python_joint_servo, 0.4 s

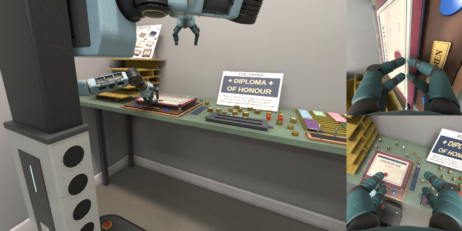R joints 87 47 -65 115 -110 85 -44, 532 -118 1177, 58 21 -79, 34 -94 -1, 79, tips 18 -48 131, 19 48 131, -19 48 131, -19 -47 131. L joints -1 6 -37 107 -30 -61 43, 509 62 868, 80 0 -60, -60 0 -80, 2, tips 19 13 128, 19 -5 126, -19 -5 126, -19 13 128. Torso joints 749. Base. Camera -349 -519 1074, 85 45 -29, 47 -88 2
right.servo_j([1.523, 0.818, -1.143, 2.014, -1.918, 1.482, -0.768])
right.gripper.move(0.079)
right.move_thumb(0.018, -0.048, 0.131)
right.move_index(0.019, 0.048, 0.131)
right.move_middle(-0.019, 0.048, 0.131)
right.move_ring(-0.019, -0.047, 0.131)
left.servo_j([-0.012, 0.097, -0.638, 1.860, -0.522, -1.066, 0.753])
left.gripper.move(0.002)
left.move_thumb(0.019, 0.013, 0.128)
left.move_index(0.019, -0.005, 0.126)
left.move_middle(-0.019, -0.005, 0.126)
left.move_ring(-0.019, 0.013, 0.128)
torso.move(0.749)
base.move(0.000, 0.000, 0.000)

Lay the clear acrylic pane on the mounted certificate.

right.servo_j([1.522, 0.817, -1.144, 2.012, -1.919, 1.481, -0.769])
right.gripper.move(0.080)
right.move_ring(-0.019, -0.048, 0.131)
left.servo_j([-0.083, 0.110, -0.668, 2.069, -0.500, -1.246, 0.680])
left.gripper.move(0.017)
left.move_thumb(0.019, 0.019, 0.131)
left.move_index(0.019, -0.018, 0.131)
left.move_middle(-0.019, -0.019, 0.131)
left.move_ring(-0.019, 0.019, 0.131)
